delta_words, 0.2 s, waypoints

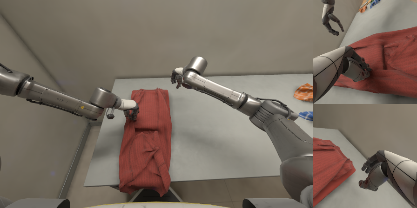R 125 485 594, -3 100 9, -35 -10 93, 33, tips 15 26 134, 25 75 135, 7 75 135, -11 75 131. L -135 571 394, 0 100 0, -89 -1 -46, 0, tips 17 -41 135, 28 -51 135, 7 -52 135, -11 -51 132. Base. Head 0 49. Camera 1448, 0 75 66, 100 0 0

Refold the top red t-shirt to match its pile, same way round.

R right 0 open 1t500500500m500500499r500500500 L right 20 down 3 near 2 tipaway 0t503473489i493512494m499507496r500500500 B500500500 E500500
